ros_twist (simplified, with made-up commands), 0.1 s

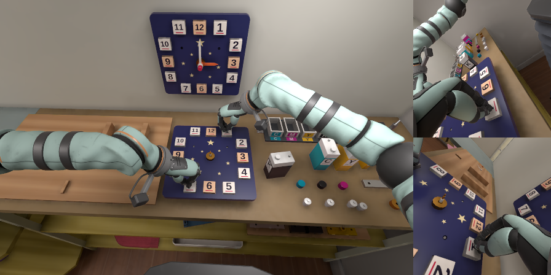R 551 -38 69, -1 0 -100, 34 94 0, 0, tips 13 41 103, 18 47 105, 4 39 104. L 363 65 69, 0 0 -100, -34 94 0, 0, tips 10 -38 103, 17 -38 104, 4 -42 105. Base. Head 3 44. Camera 152 5 542, 61 3 -79, 5 -100 -1

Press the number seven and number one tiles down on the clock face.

right_twist: {linear: {x: -0.007, y: 0.004, z: -0.030}, angular: {x: 0.00, y: 0.00, z: 0.00}}
right_gripper: {position: 0.000}
right_thumb: {thumb_x: 0.000, thumb_y: 0.000, thumb_z: 0.000}
right_index: {index_x: 0.000, index_y: 0.000, index_z: 0.000}
right_middle: {middle_x: 0.000, middle_y: 0.000, middle_z: 0.000}
left_twist: {linear: {x: -0.009, y: -0.002, z: -0.033}, angular: {x: 0.00, y: 0.00, z: 0.00}}
left_gripper: {position: 0.000}
left_thumb: {thumb_x: -0.005, thumb_y: 0.015, thumb_z: 0.000}
left_index: {index_x: 0.005, index_y: -0.015, index_z: 0.005}
left_middle: {middle_x: 0.000, middle_y: 0.000, middle_z: 0.000}
cmd_vel: {linear: {x: 0.000, y: 0.000}, angular: {z: 0.00}}
head: {pan: 0.00, tilt: 0.00}
